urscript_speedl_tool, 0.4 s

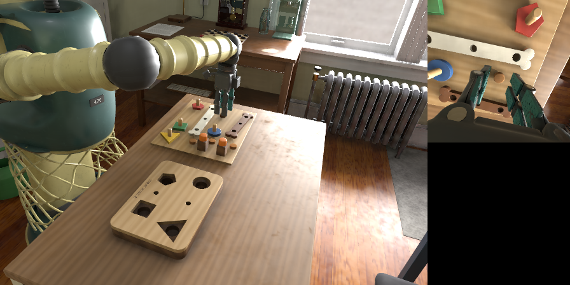R 72 549 1064, 1 100 0, 41 0 91, 42. Camera 597, 3 55 83, 100 -6 0

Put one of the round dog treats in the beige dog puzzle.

speedl(in_tool([-0.002, -0.001, 0.040, 0.00, 0.00, 0.00]), a=5)
rq_move(159)
